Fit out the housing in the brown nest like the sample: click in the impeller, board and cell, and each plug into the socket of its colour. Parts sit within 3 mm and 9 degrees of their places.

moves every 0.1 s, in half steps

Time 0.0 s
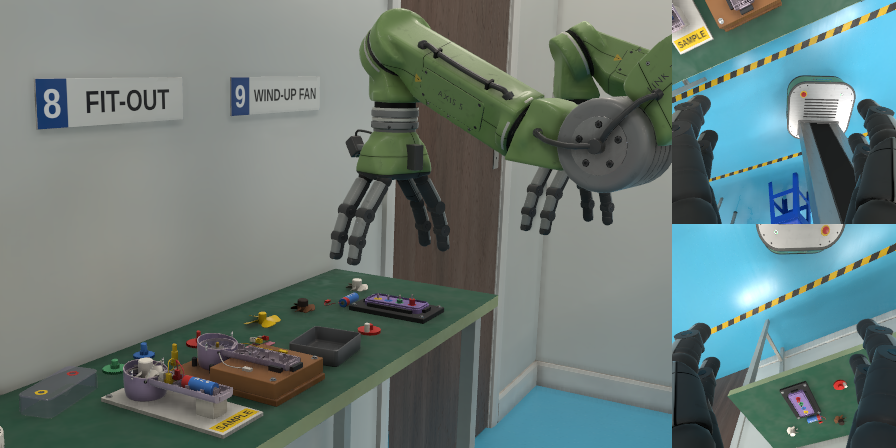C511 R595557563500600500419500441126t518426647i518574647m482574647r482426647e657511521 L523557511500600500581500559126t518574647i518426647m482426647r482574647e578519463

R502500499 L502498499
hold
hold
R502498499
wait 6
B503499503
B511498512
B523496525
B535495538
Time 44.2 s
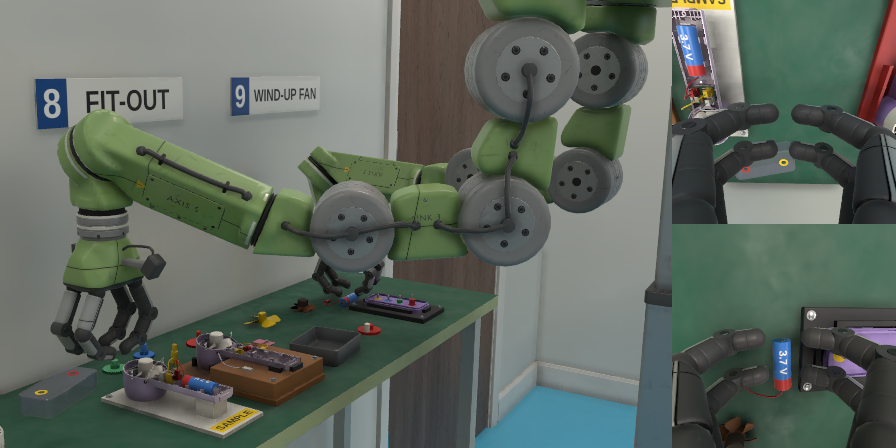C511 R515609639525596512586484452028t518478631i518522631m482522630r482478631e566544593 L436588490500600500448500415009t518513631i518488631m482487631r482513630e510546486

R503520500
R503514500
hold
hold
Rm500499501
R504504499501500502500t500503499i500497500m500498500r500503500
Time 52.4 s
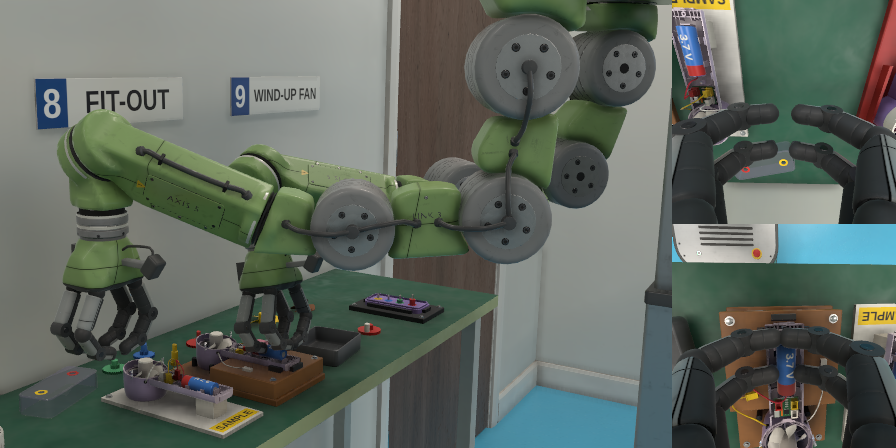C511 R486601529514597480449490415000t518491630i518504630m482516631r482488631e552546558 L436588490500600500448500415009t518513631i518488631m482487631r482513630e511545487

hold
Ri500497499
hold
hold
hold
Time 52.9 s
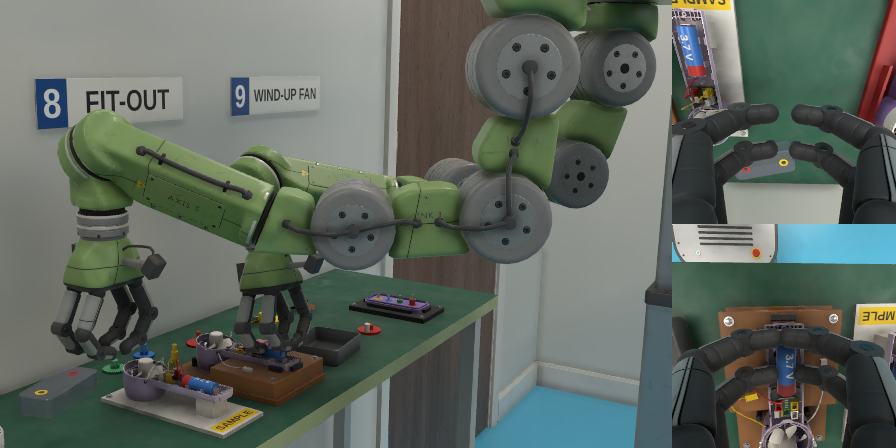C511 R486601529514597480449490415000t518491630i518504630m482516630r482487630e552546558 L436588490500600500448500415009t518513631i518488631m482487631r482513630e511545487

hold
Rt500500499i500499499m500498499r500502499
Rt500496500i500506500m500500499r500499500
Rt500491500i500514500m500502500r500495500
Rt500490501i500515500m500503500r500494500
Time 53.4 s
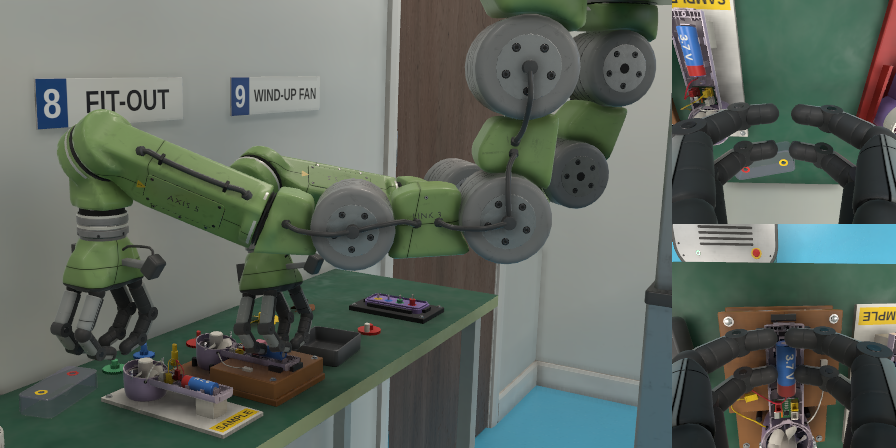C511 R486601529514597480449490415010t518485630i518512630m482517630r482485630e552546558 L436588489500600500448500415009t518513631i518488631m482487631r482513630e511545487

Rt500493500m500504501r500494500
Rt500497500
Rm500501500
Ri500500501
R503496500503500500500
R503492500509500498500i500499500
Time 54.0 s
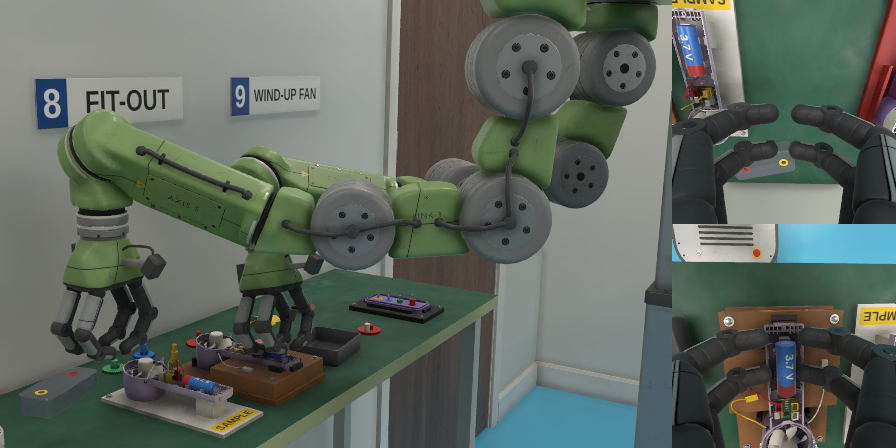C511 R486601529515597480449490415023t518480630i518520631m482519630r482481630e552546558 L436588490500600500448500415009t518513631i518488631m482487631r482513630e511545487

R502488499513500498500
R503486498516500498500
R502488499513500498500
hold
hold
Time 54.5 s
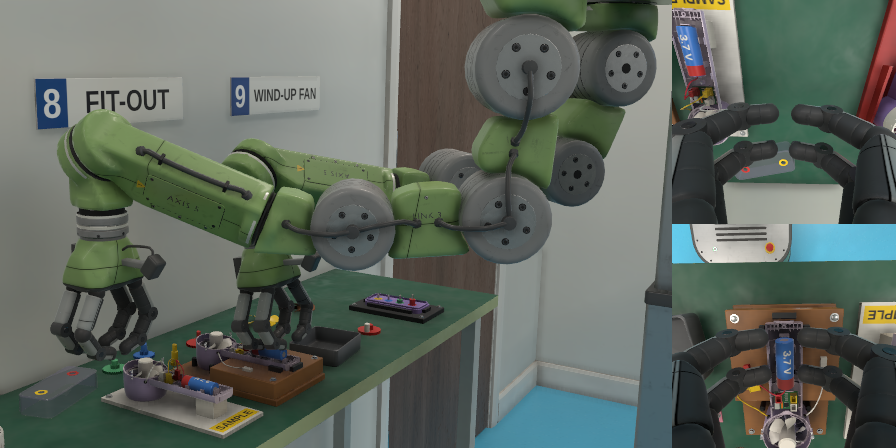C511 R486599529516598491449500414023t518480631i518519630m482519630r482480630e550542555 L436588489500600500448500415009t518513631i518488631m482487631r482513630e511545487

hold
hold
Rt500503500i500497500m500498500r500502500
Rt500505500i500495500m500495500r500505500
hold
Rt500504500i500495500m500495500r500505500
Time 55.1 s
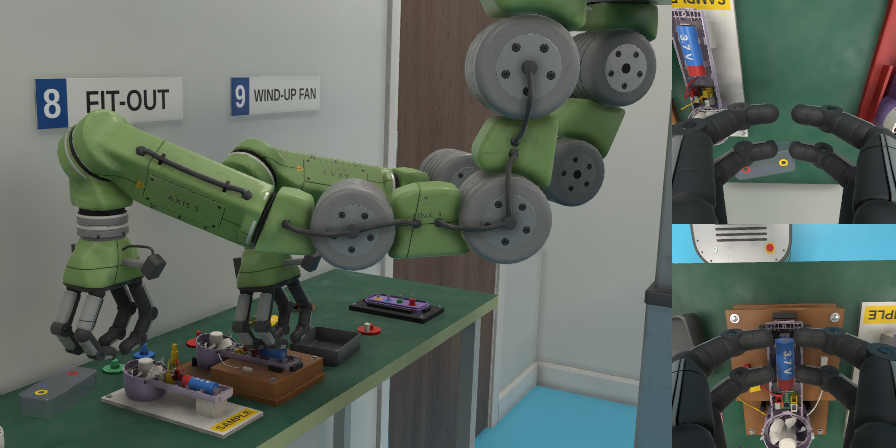C511 R486599529517598490449500414016t518484630i518516631m482517630r482483630e550542555 L436588490500600500448500415009t518513631i518488631m482487631r482513630e511545487

Rt500503500i500495500m500495500r500505500
Rt500503500i500495500m500495500r500505500
Rt500503500i500495500m500495500r500505500
Rt500503500i500495500m500495500r500505500
Rt500504500i500495500m500501500r500505500
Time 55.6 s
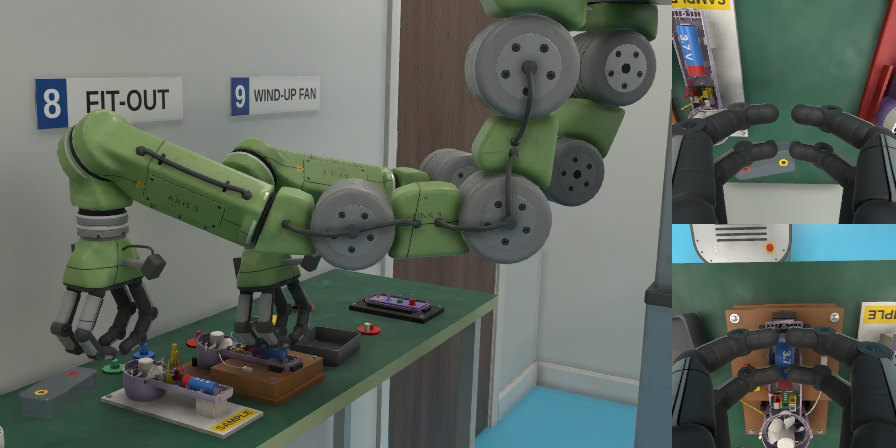C511 R486599529516598490449500414003t518489631i518508631m482510631r482490631e550542555 L436588489500600500448500415009t518513631i518488631m482487631r482513630e511545487

Rt500504500i500496500m500501500r500505500
Rt500504500i500497500r500505500
R504504499t500504500
R504508499t500502498i500496497m500495498r500503498
R504516499i500495497r500502499
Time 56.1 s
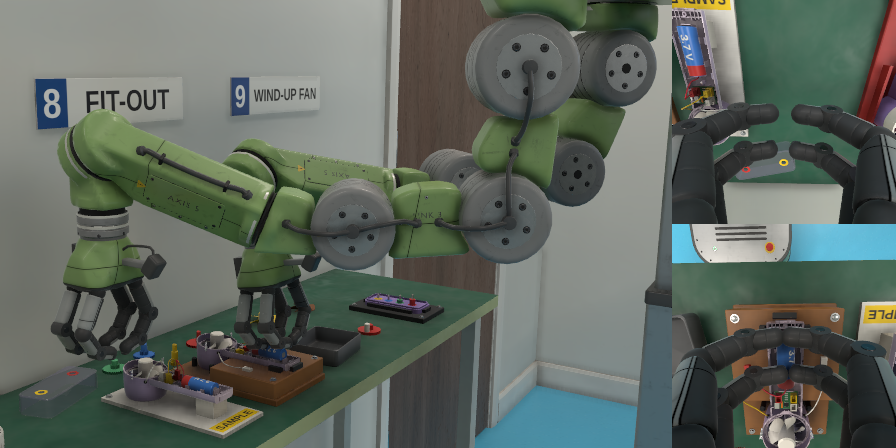C511 R486599529516598490449500414000t518493631i518506631m482512631r482496629e550542555 L436588490500600500448500415009t518513631i518488631m482487631r482513630e511545487

R504522499t500501498
R506528501i500496498
R506530501
R507532502
R505532504
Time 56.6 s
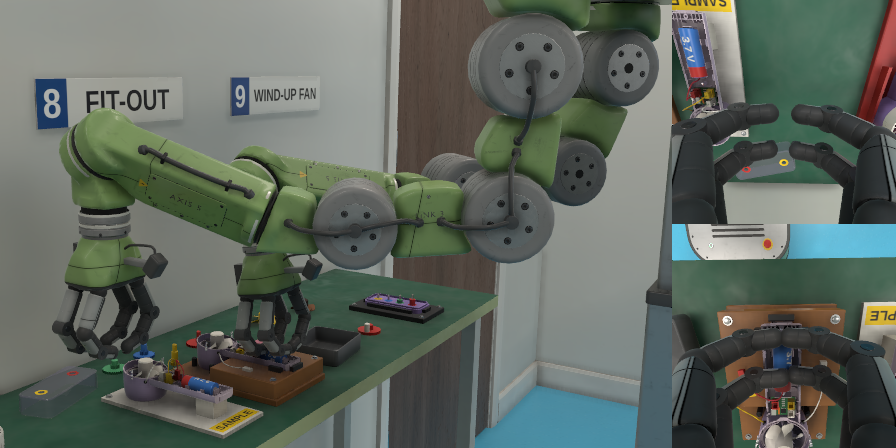C511 R485601529514599491449499414000t518492630i518505630m482510629r482496625e551544554 L436588489500600500448500415009t518513631i518488631m482487631r482513630e510545487

hold
R506530505
hold
Rt500501499
R506526505i500497498r500500505
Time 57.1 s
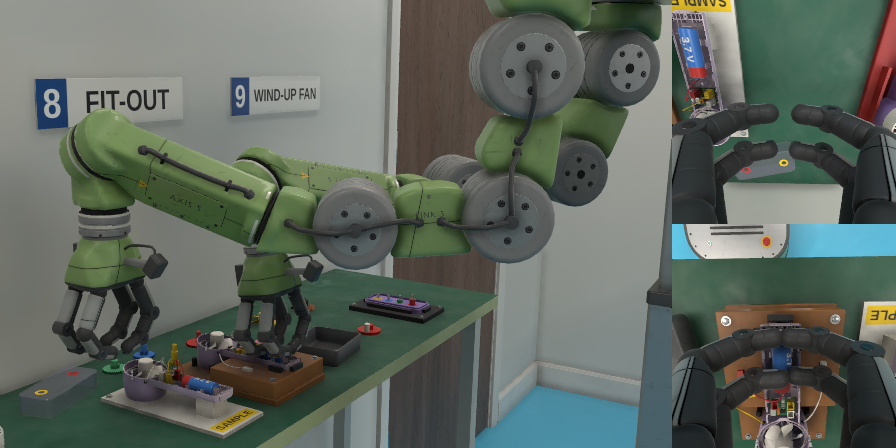C511 R485602529513599491449499414000t518492630i518505630m482510628r482496624e551545554 L436588489500600501448500415009t518513631i518488631m482487631r482513630e510545487

R506508505t500500499i500500499m500498501r500498505
R506484505t500497500i500505500m500500502r500494506
R506460505t500495500i500508500m500502502r500491505e497468502 Le500502500
R505438504
R510442510501500502500
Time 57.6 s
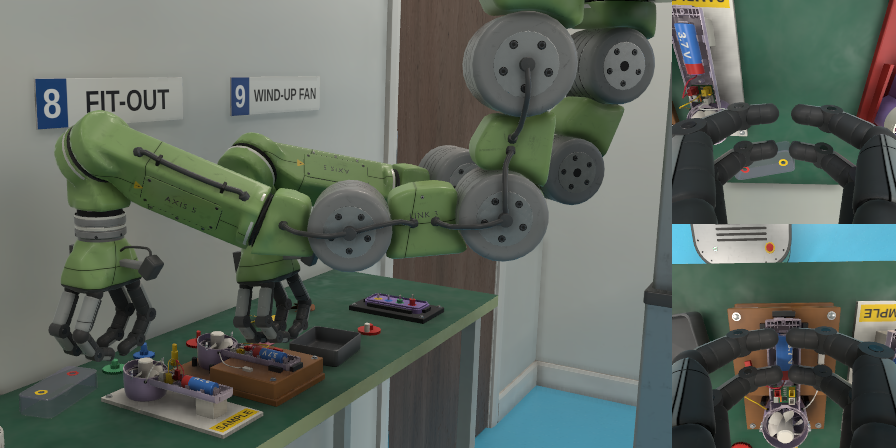C511 R485595529516598490449500414007t518488630i518511630m482511630r482490630e551540555 L435588490500600500448500415009t518513631i518488631m482487631r482513630e510545487

R516462525502500503500t500500501r500498501 L511498502
R525478554504500505500t500501500 L522500516497500500500
R532484583504500505500 L540504537492500496500
R538490601502500503500 L562506561486500495500
R540494607502500503500 L577506577485500493500
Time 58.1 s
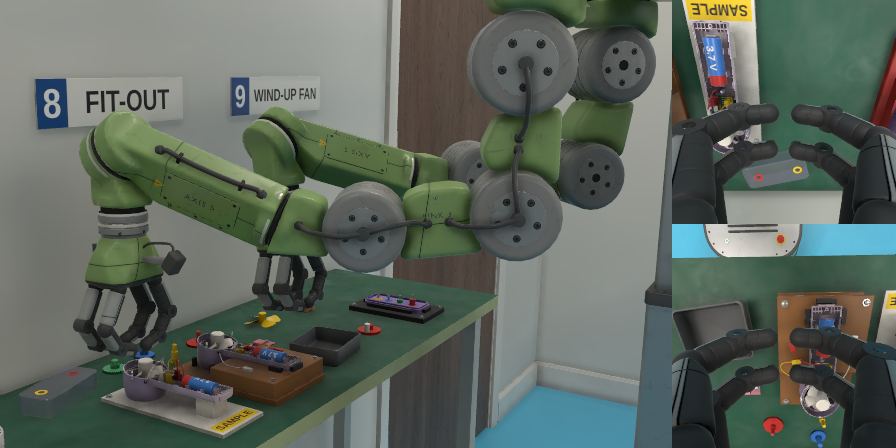C511 R491589545512599493449500414009t518488630i518513630m482512630r482488631e559540562 L443589496502600496448497415009t518513631i518488631m482487631r482513630e516546490

R542496608502500503500 L585508581484500492500
R541496606504500505500 L587510580484498492500
R541496606505500504500 L587510580484498492500
R540498607505500504500 L585510581484498492500
R540498607504500502500 L585510581484498492500
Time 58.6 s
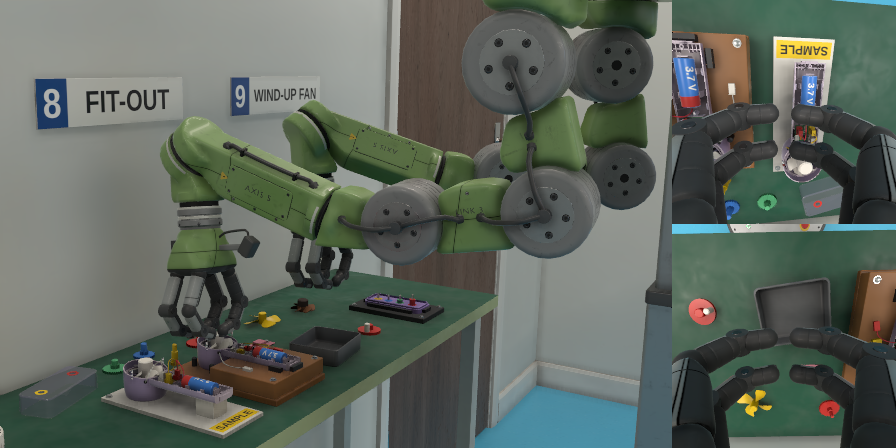C511 R501588572508600495449499414009t518488630i518513630m482512630r482488631e572541571 L464591517508598481448488415009t518513631i518488631m482487631r482513630e528546497

R540496607504500502500 L586512583486498491500
R540496607505500504500e526518528 L586510583486498491500
R541496606504500505500 L581512579486498491500
R541498606504500505500 L568520564488498494500
R540496607e516508528 L553530548492498496500
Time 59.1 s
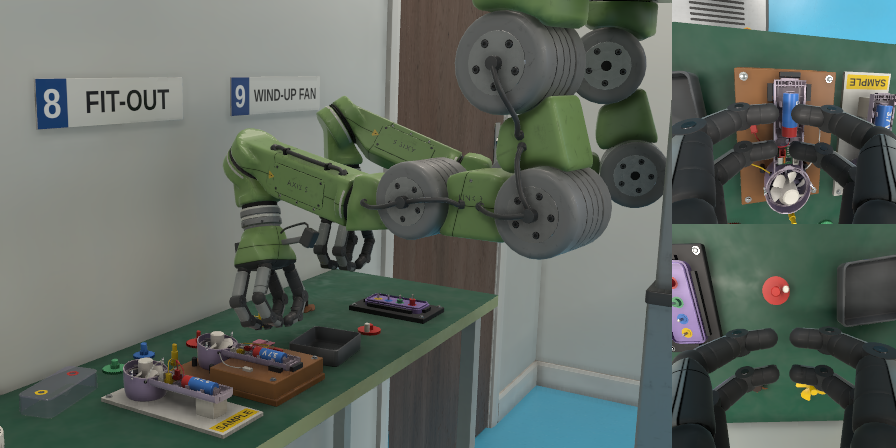C511 R511587600503600497449499414009t518488630i518513630m482512630r482488631e580544579 L485595536514594468449480417009t518513631i518488631m482487631r482513630e534540505

R540496605504500502500e510510530 L533534528e503508510
R540494605505500504500e503504518 L515528514e502514506
R540494605505500504500e506496515 L505514504e498514501
R538498599505500504500 L504506499
R526504568
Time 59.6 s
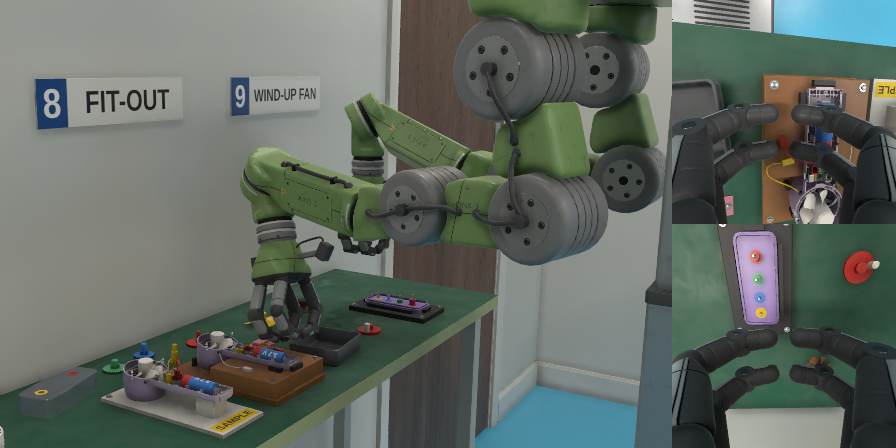C511 R520586625501600499449500414009t518488630i518513630m482512630r482488631e582544586 L489600540515593467449479417009t518513631i518488631m482487631r482513630e534543507

R512512533
R504510509
hold
hold
hold
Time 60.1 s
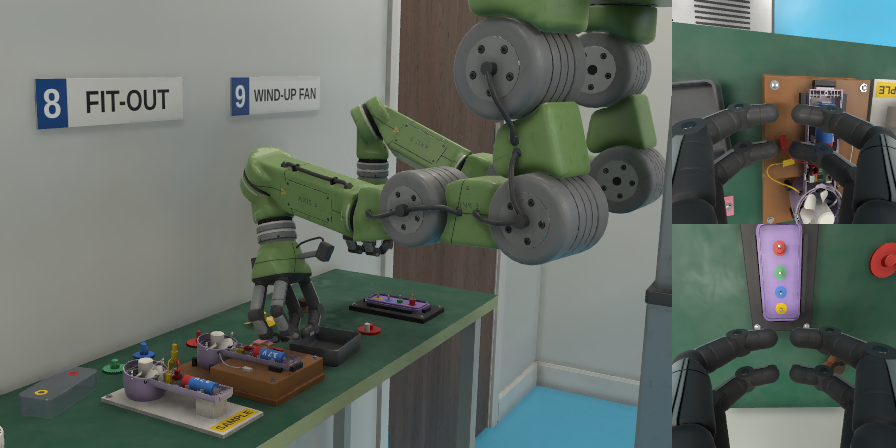C511 R522588632500600500449500414009t518488630i518513630m482512630r482488631e582545588 L489600540515593467449479417009t518513631i518488631m482487631r482513630e534543507

hold
hold
R500500497
hold
hold
R500498497
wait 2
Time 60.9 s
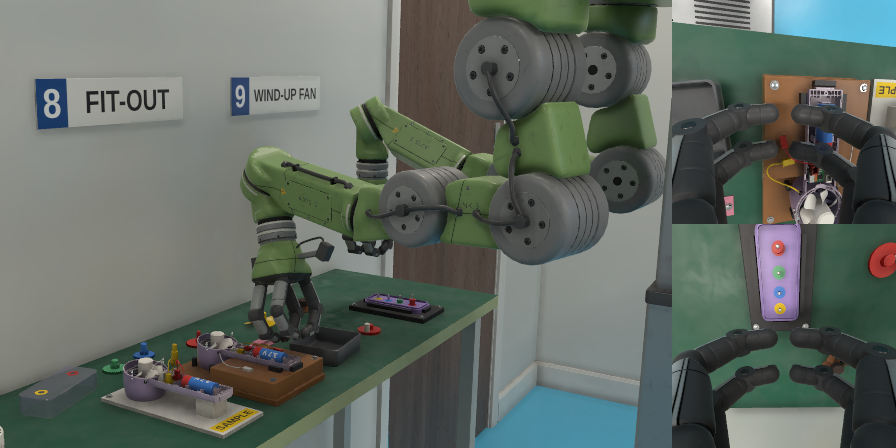C511 R522588631500600500449500414009t518488630i518513630m482512630r482488631e582545588 L489600540515593467449479417009t518513631i518488631m482487631r482513630e534543507

L497502500498484501500
L494506502497468502500
L492510503496466501500
L494512502496472501500
L498512501498484501500
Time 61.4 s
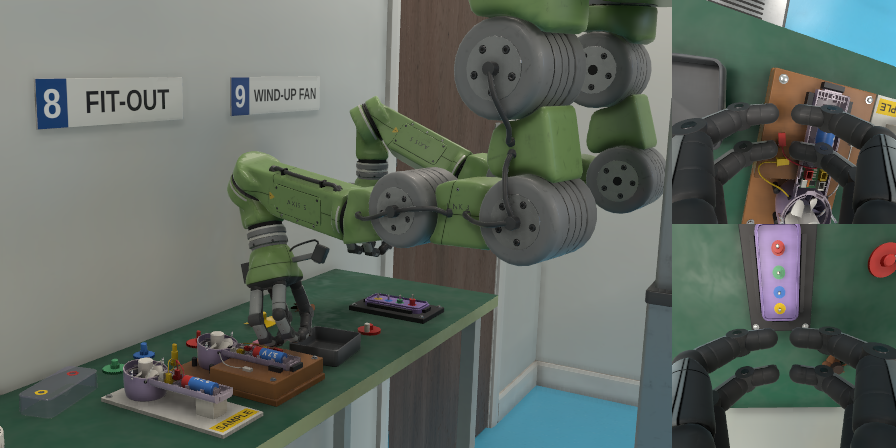C511 R522588631500600500449500414009t518488630i518513630m482512630r482488631e582545588 L488602541521592468466476409009t518513631i518488631m482487631r482513630e531544509

L502510499
L503506498
hold
hold
Lm500499501
Lt500497500i500503500m500502501r500498500
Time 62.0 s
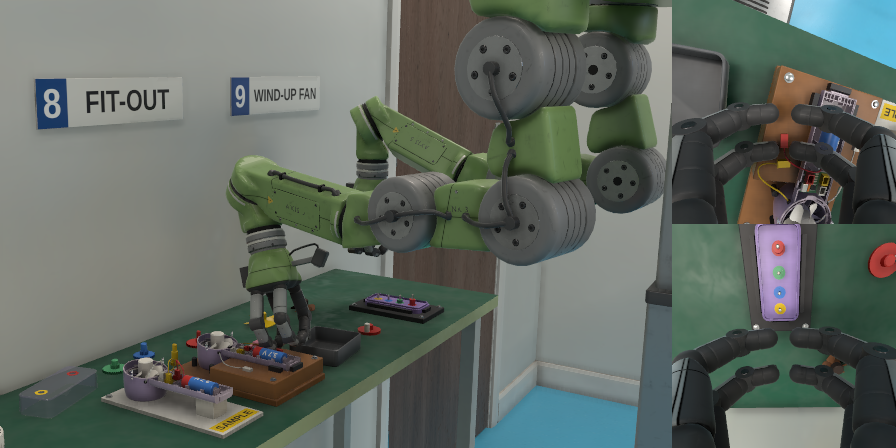C511 R522588631500600500449500414009t518488630i518513630m482512630r482488631e582545588 L488604542522593469470476408009t518513631i518488631m482488630r482513630e531545509

Lt500495500i500505500m500504501r500495500
Lt500495500i500505500
Lt500496500i500505500m500504501r500495500
Lt500496500i500504500m500499501r500500499
Lt500499500i500501500m500500501r500499499
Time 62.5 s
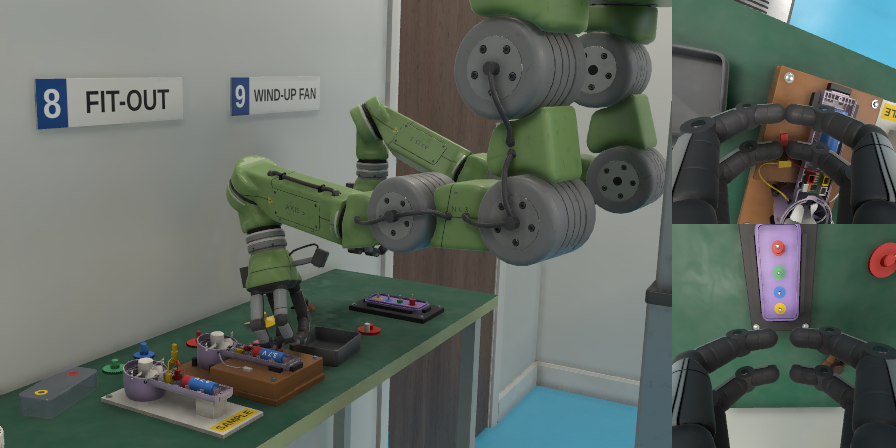C511 R522588631500600500449500414009t518488630i518513630m482512630r482488631e582545588 L488604542522593469470476408000t518507631i518493631m482492630r482510632e531545508

Lt500500498i500503497m500503498r500495497
Lt500500498i500503497m500503499r500495498
Lt500499498i500504497m500504498r500494497e498492501
L502498499502492499500t500499500i500502499m500503499r500496498
L503494500504480499500e495490496
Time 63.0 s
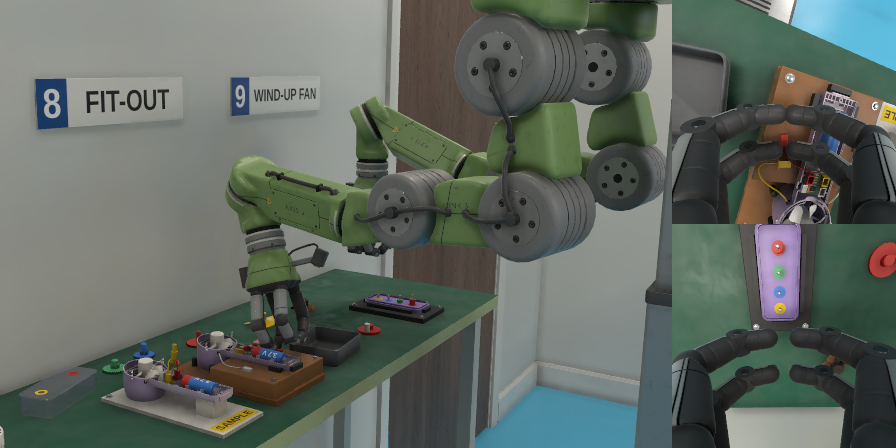C511 R522588631500600500449500414009t518488630i518513630m482512630r482488631e582545588 L488604542523593470472476407000t518508630i518494630m482492630r482510631e531544508

L502492503507460500500e494496489
L502492503510444500500r500496498e497502482
L502496506513436500500e502512476
L502496506514434502500
L502496506514434505500e516528471
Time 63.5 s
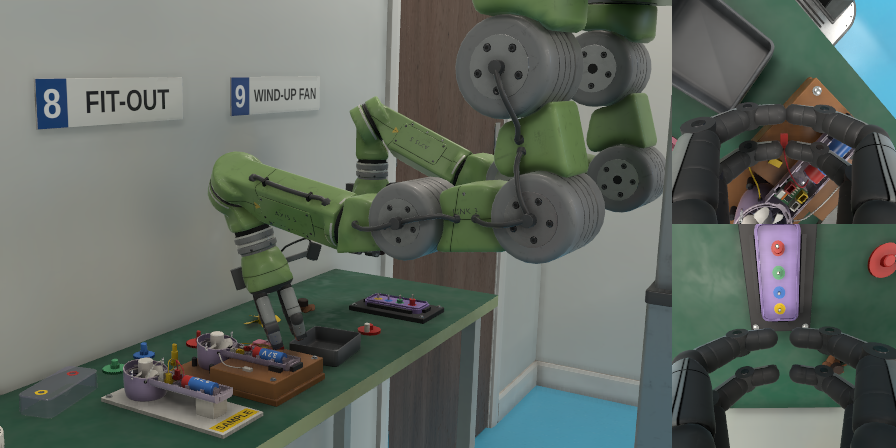C511 R522588631500600500449500414009t518488630i518513630m482512630r482488631e582545588 L488602544532595494523486404000t518508630i518494630m482492630r482509631e531546503

L502498506512434506500
L500500507510434507500e527532470
L499502506510434507500
L498502504509436508500
L501504504509444508500
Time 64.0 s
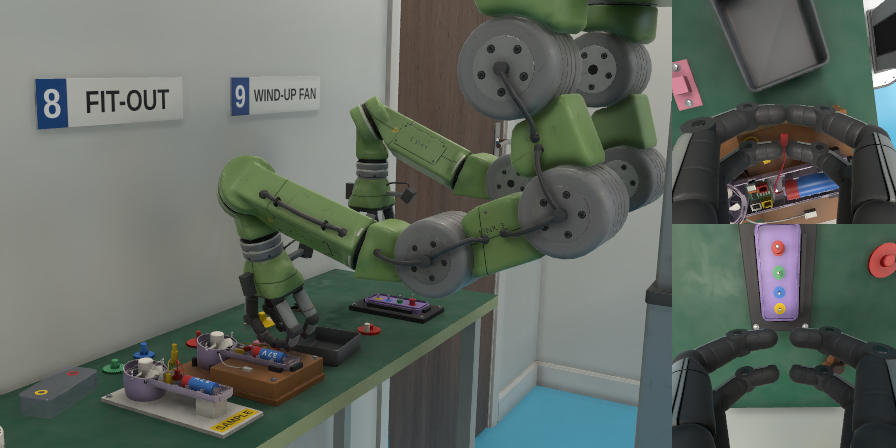C511 R522588631500600500449500414009t518488630i518513630m482512630r482488631e582545588 L488603546521596518573497431000t518508630i518494630m482492630r482509631e538556496

L501506502505462506500
L501506502502478503500
hold
hold
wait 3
L500502497
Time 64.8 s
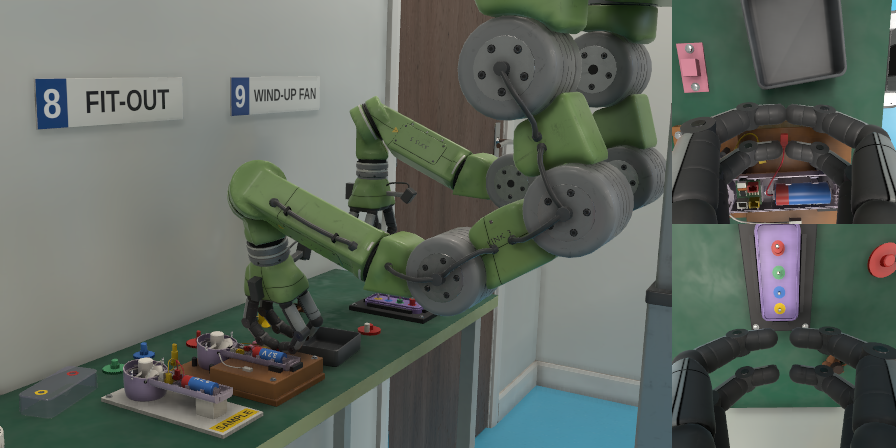C511 R522588631500600500449500414009t518488630i518513630m482512630r482488631e582545588 L487604547516596523581500442000t518508630i518494630m482491631r482509631e542561494

hold
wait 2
Lt500500499i500501499m500502498
Lt500502500i500498500m500500499r500499499
Lt500504501i500494501m500497500r500502500
Lt500504501i500494501m500497500r500503500
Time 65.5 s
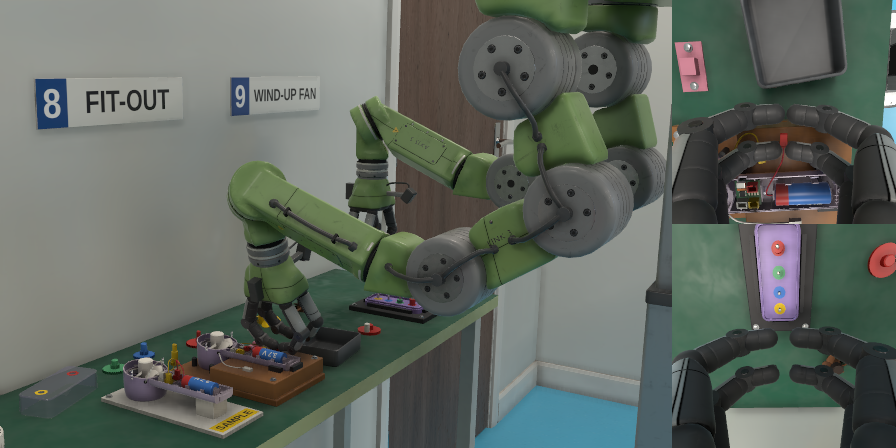C511 R522588631500600500449500414009t518488630i518513630m482512630r482488631e582545588 L487604547516596522581500442001t518509630i518493630m482491630r482509630e542561494

Lm500496501r500504501
Lm500496501
Lr500501500
Lm500497501
L500498497509500496500
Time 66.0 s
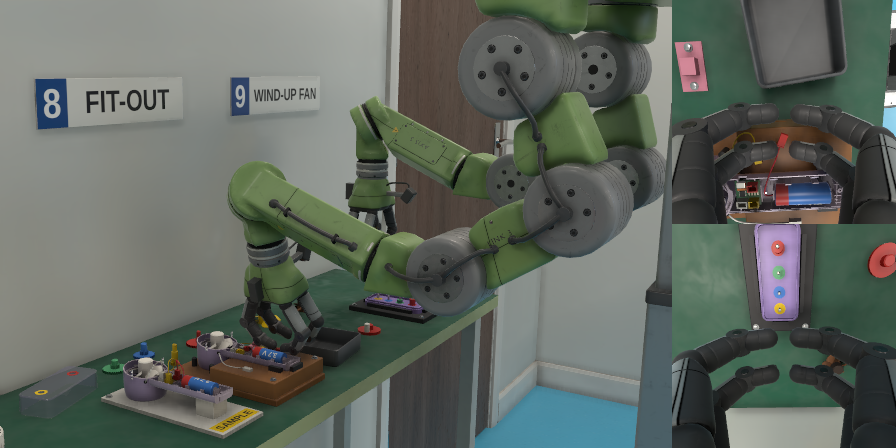C511 R522588631500600500449500414009t518488630i518513630m482512630r482488631e582545588 L487604547516596523581500442008t518512631i518488631m482487630r482513631e542561494

L499494496522500486500m500498501
L498492494531500477500
L498492494535500474500
L495494494535500474500m500501500e480500490
L497494492537500475500e478502491
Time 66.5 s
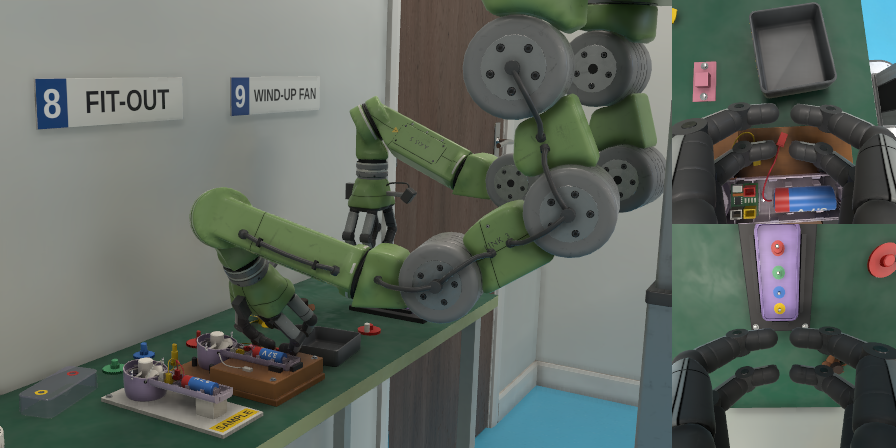C511 R522588631500600500449500414009t518488630i518513630m482512630r482488631e582545588 L487602546534581548582500442008t518512631i518488631m482486631r482513631e539562491

L498496494530500480500
Lm500501500
hold
hold
hold
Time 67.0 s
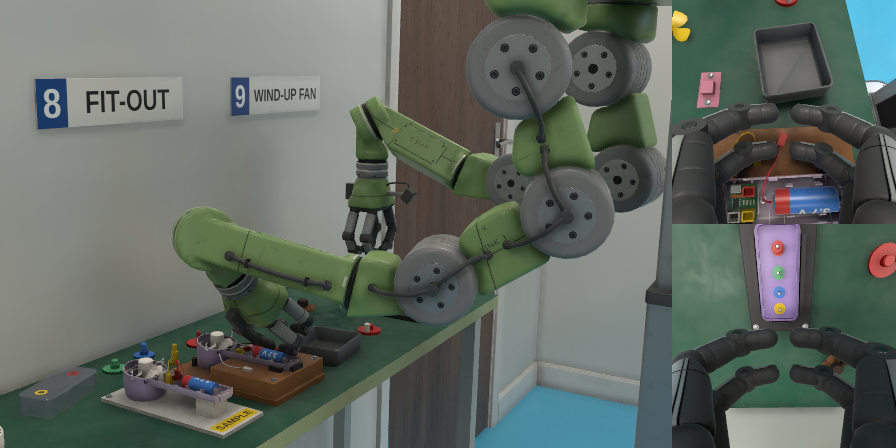C511 R522588631500600500449500414009t518488630i518513630m482512630r482488631e582545588 L487601546539573556582501442008t518512631i518488631m482487631r482513631e537563490

L503500500498510497500e483498507
L501500502498520497500
L501500504496524495500
L502500503496524495500
L503500500498516497500m500499501
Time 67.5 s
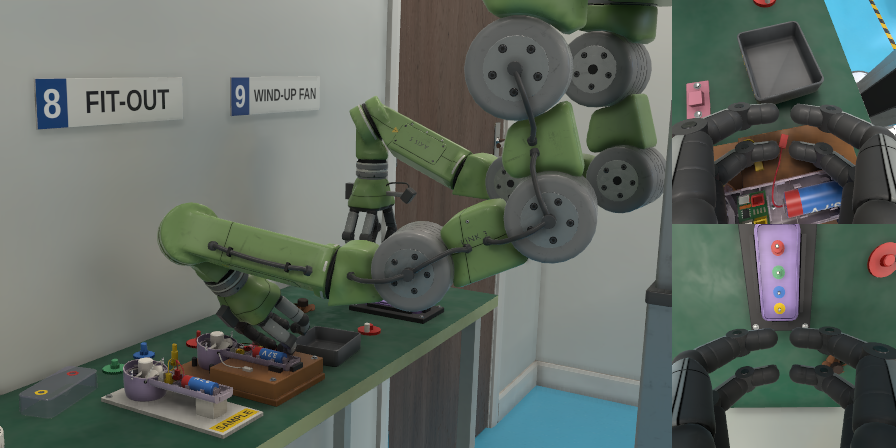C511 R522588631500600500449500414009t518488630i518513630m482512630r482488631e582545588 L487602546550573547571497429008t518512631i518488631m482489630r482513631e530559493

hold
hold
hold
Lm500498501
hold
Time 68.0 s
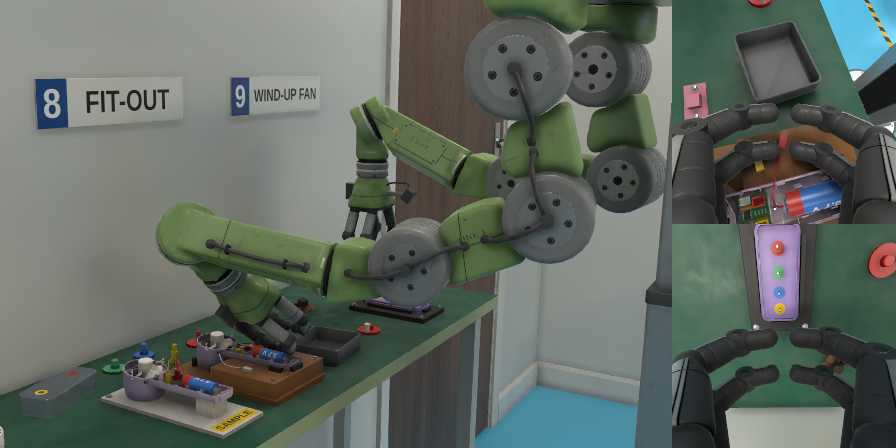C511 R522588631500600500449500414009t518488630i518513630m482512630r482488631e582545588 L487602546550573546570497429008t518512631i518488631m482488631r482513631e529558494

hold
hold
Lt500497500i500503500m500503500r500497500
Lt500495500i500505500m500505500r500495500
Lt500495500i500505500m500505500r500495500
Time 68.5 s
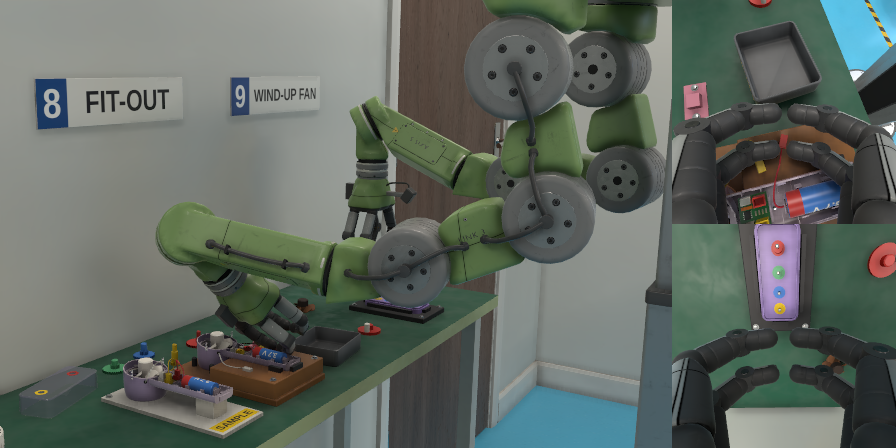C511 R522588631500600500449500414009t518488630i518513630m482512630r482488631e582545588 L487602546550573546570497429002t518509631i518491631m482490631r482510631e529558494

Lt500496500i500505500m500505500r500495500
Lt500496500i500505500m500501500r500499500
Lt500496499i500506499
Lt500495499i500506499r500500499
L503498500t500495499i500506499
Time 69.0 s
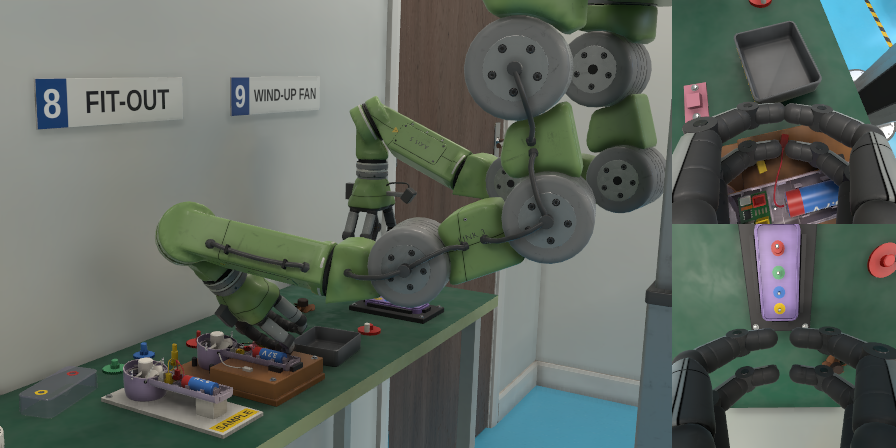C511 R522588631500600500449500414009t518488630i518513630m482512630r482488631e582545588 L487601546550573546570497429000t518506632i518494633m482491631r482509631e529558494

L503494500t500494499
L502490499t500497497i500506496m500504498r500496498
L502488499t500495495i500510493m500508496r500492496
Lt500494495i500511492m500509495r500491496
Lt500493495i500511493m500510495r500490495
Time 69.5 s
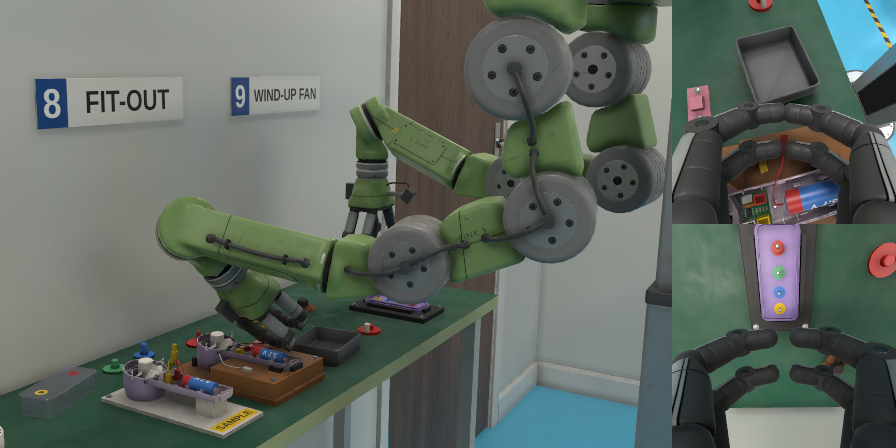C511 R522588631500600500449500414009t518488630i518513630m482512630r482488631e582545588 L487600546550573546570497429000t518505632i518494632m482491631r482509631e529557494

Lt500497498i500506497m500505498r500495498
hold
Li500505496m500505497
Lt500498497i500505496
L500498500
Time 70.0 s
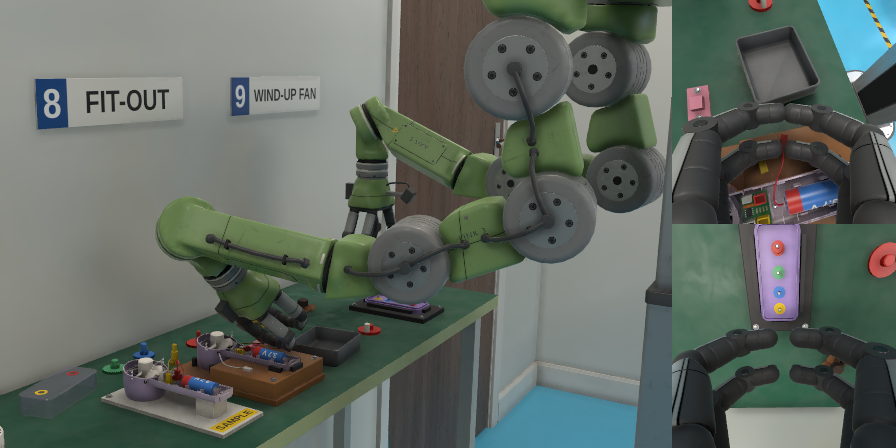C511 R522588631500600500449500414009t518488630i518513630m482512630r482488631e582545588 L487600546550573546570497429000t518506631i518494632m482491632r482509631e529557494

L499492498496500505500t500498498i500505497
L497488500492500509500i500504497
L494482499481498521500
L492480499471494531500t500498498
L489484498463490540500
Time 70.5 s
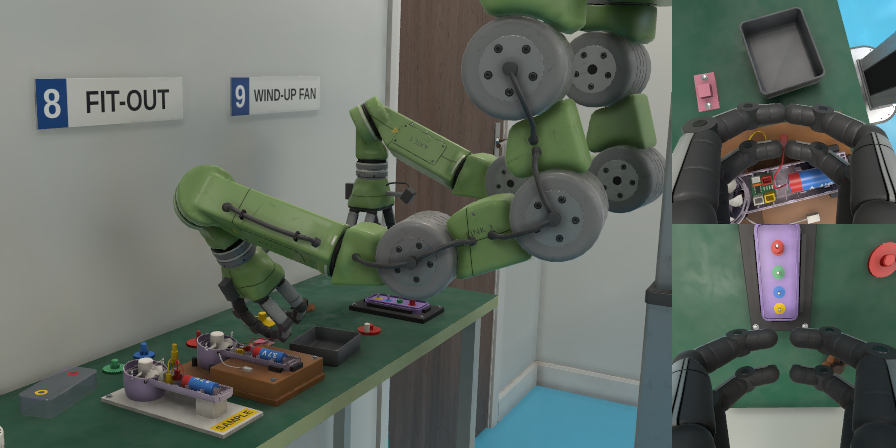C511 R522588631500600500449500414009t518488630i518513630m482512630r482488631e582545588 L485597546536587535573497431000t518507631i518495631m482491632r482509632e532556495

L486490498458488544500i500503498
L486496498455486543500
L486500498454486542500t500498499
L484504499451486541500t500499499
L484508499451486541500
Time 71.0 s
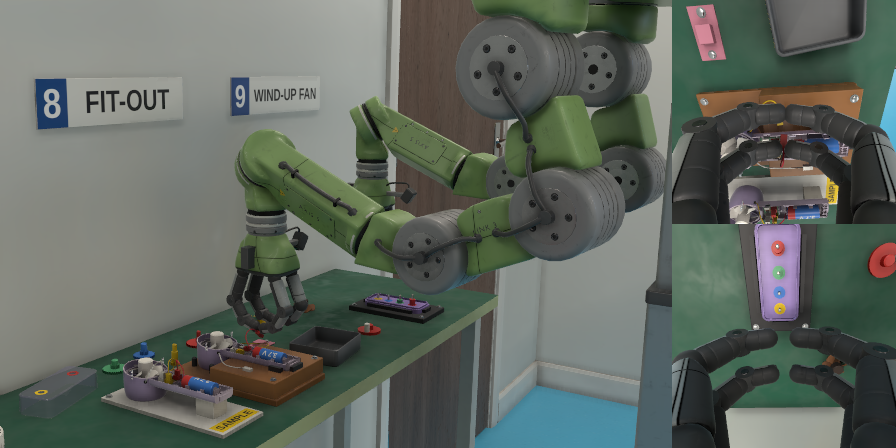C511 R522588631500600500449500414009t518488630i518513630m482512630r482488631e582545588 L480597545498600497581500441000t518507630i518494631m482491632r482509632e538556499

L483510497450488540500
L483510497453488537500
L488510497461490529500
L489510496473492520500
L494506495486496511500i500502498
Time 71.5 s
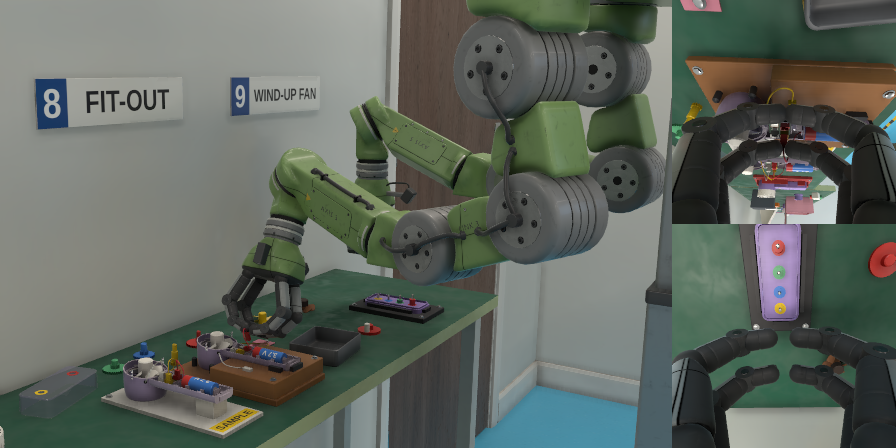C511 R522588631500600500449500414009t518488630i518513630m482512630r482488631e582545588 L475600543475589463586502448000t518507630i518495631m482491632r482509632e539556507

L499504496
hold
hold
L500500497
hold
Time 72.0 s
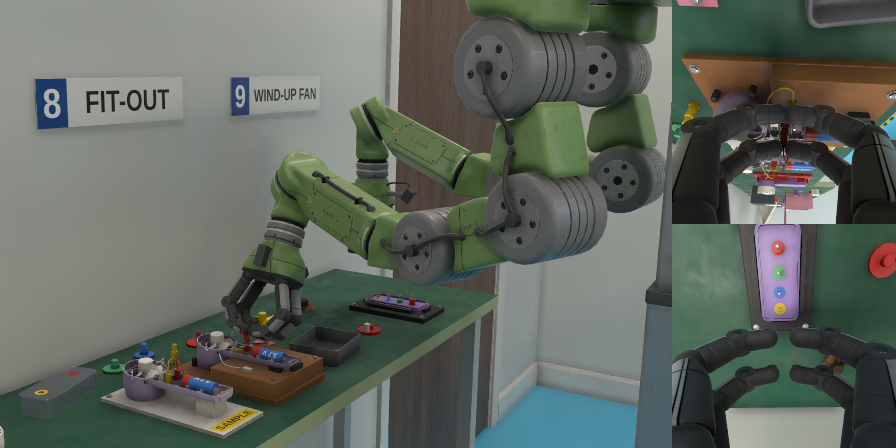C511 R522588631500600500449500414009t518488630i518513630m482512630r482488631e582545588 L475600543475589462586502448000t518507630i518494630m482491632r482509632e539556507

hold
L502500499
L502502499
L502506499
L502508499
L500506497t500499499
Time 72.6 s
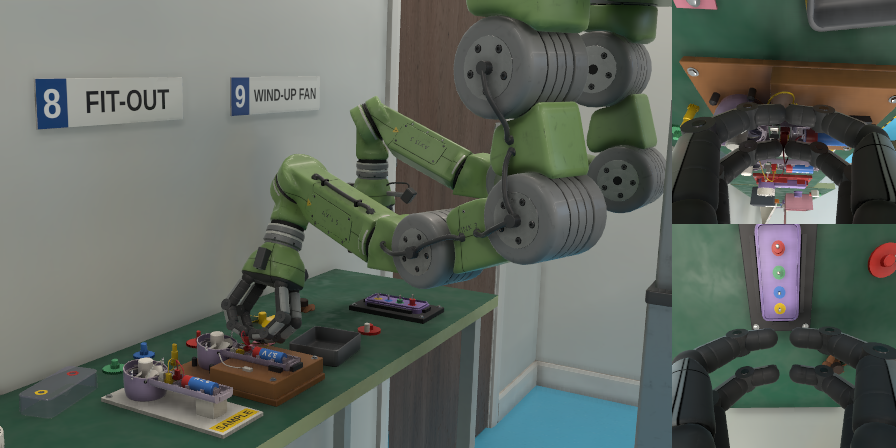C511 R522588631500600500449500414009t518488630i518513630m482512630r482488631e582545588 L475602543475589462586502448000t518507630i518494630m482491632r482509632e539557507

L499504496
L498502494
L500502493
hold
L500502497
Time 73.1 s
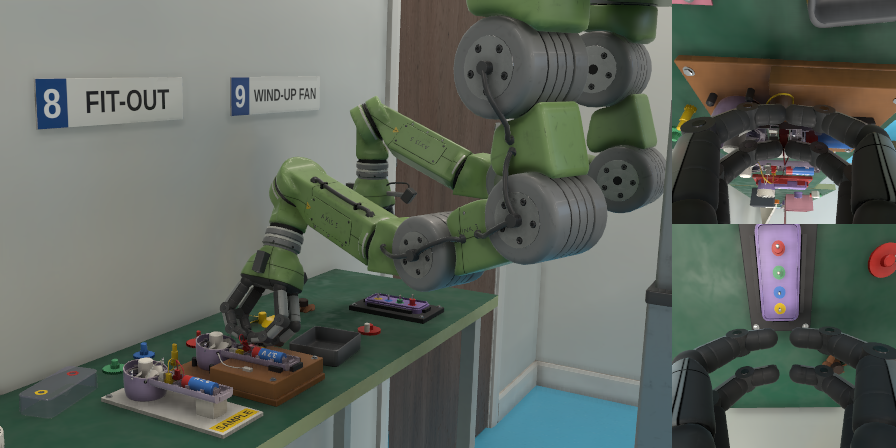C511 R522588631500600500449500414009t518488630i518513630m482512630r482488631e582545588 L475603542475589462586502448000t518507630i518494630m482491632r482509632e539557506

hold
L500500497
hold
L502502499
L503502500
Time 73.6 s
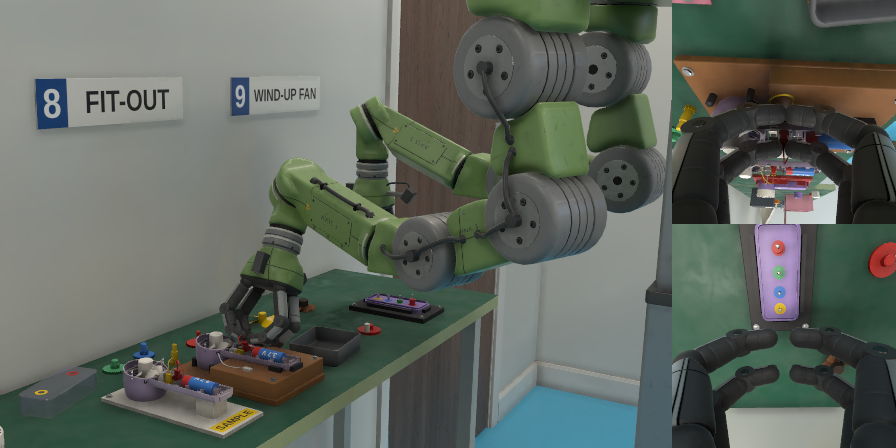C511 R522588631500600500449500414009t518488630i518513630m482512630r482488631e582545588 L475603542475589462586502448000t518507630i518494630m482491632r482509632e539558506

L503502500t500498499i500503498
Lt500493497i500510494m500512493r500488493
Lt500488493i500518488m500519487r500481487
Lt500486491i500520485m500522484r500478484
Li500521485
Li500521486m500521485r500479485
Lt500491494i500515490m500516489r500483489
L502502499t500499498i500503496m500506495r500493495
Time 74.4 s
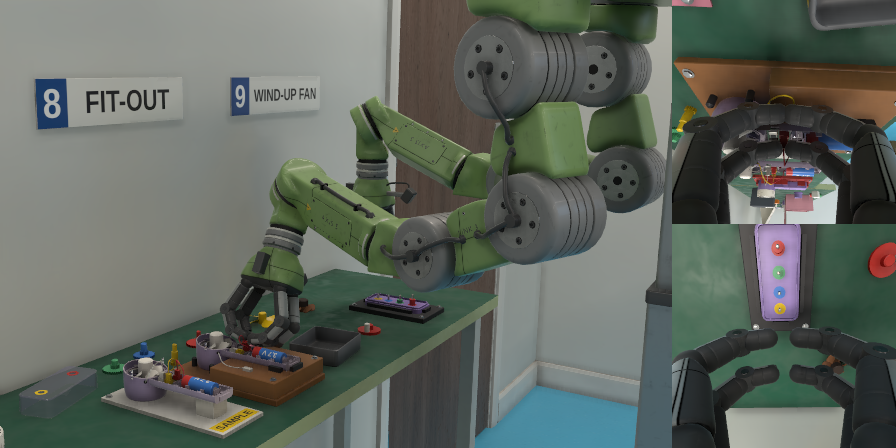C511 R522588631500600500449500414009t518488630i518513630m482512630r482488631e582545588 L475603542475589462586502448000t518506630i518495630m482491631r482509631e539558507

Lt500505500i500495500m500499499r500501499
Li500494500m500498499r500502499
Lt500504501i500495501m500498500
Lr500502500
L502496499e500492500
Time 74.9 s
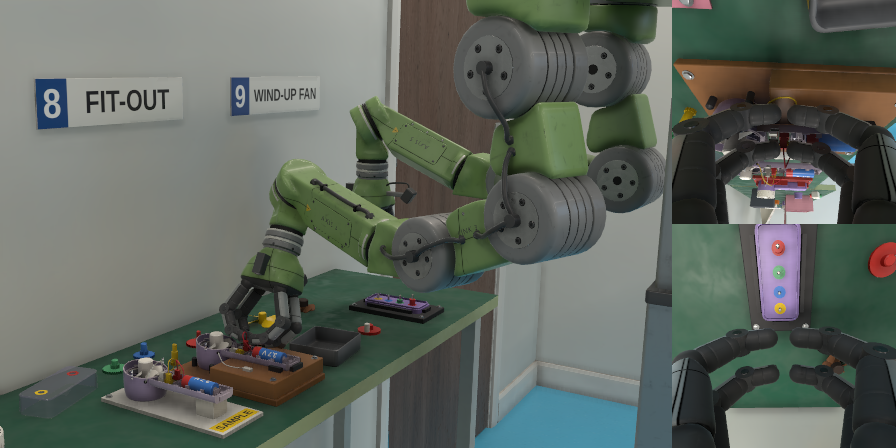C511 R522588631500600500449500414009t518488630i518513630m482512630r482488631e582545588 L475603542475589462586502448004t518510629i518490630m482489630r482511630e539558507

L502492499502500499500t500502502
L502486496513500490500
L502484496525502484500t500500501
L500484497535502477500t500499500
L500486497540502473500
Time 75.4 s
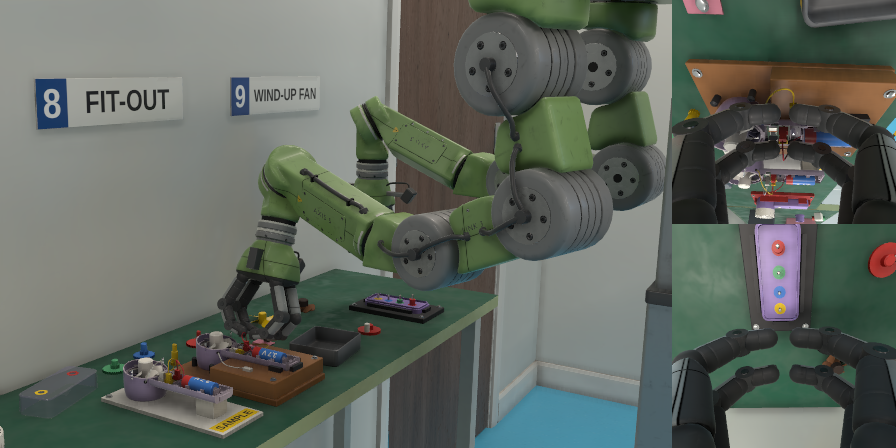C511 R522588631500600500449500414009t518488630i518513630m482512630r482488631e582545588 L475601543484596476585501448006t518511631i518489630m482489630r482511630e538556503

L499488496535500477500
L500492497527500483500
L502496499
L502498499505500496500
hold
